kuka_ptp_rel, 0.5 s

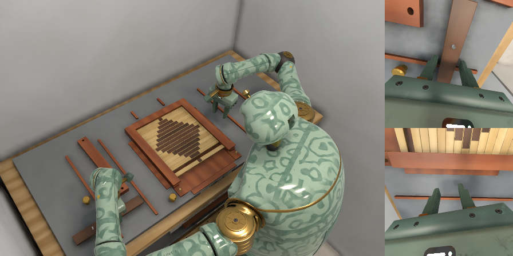R joints 102 65 -76 131 139 -123 25, 409 -265 99, 0 0 -100, 100 -10 0, 40. L joints 97 61 -81 108 125 -114 -26, 504 307 45, 0 0 -100, -93 36 0, 48. Torso joints 203. Base. Camera 41 663 1137, 31 -58 -76, -85 -52 5

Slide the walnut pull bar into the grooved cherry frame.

L: PTP_REL {A1 -0.60, A2 0.01, A3 -0.04, A4 -0.03, A5 -0.69, A6 0.58, A7 -0.39}
L: GRIP(26.2)
